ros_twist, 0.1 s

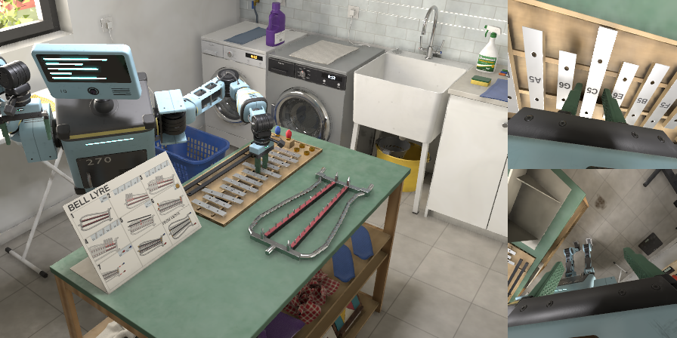R 361 -238 385, 0 0 -100, 0 -100 0, 110. L 179 585 33, 0 -1 -100, 60 -80 1, 37. Base. Camera 1956 20 1145, -82 25 -51, 29 96 0

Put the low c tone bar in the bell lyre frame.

right_twist: {linear: {x: 0.000, y: 0.000, z: 0.000}, angular: {x: 0.00, y: 0.00, z: 0.00}}
right_gripper: {position: 0.110}
left_twist: {linear: {x: 0.000, y: 0.000, z: 0.000}, angular: {x: 0.00, y: 0.00, z: 0.00}}
left_gripper: {position: 0.037}
cmd_vel: {linear: {x: 0.000, y: 0.000}, angular: {z: 0.00}}
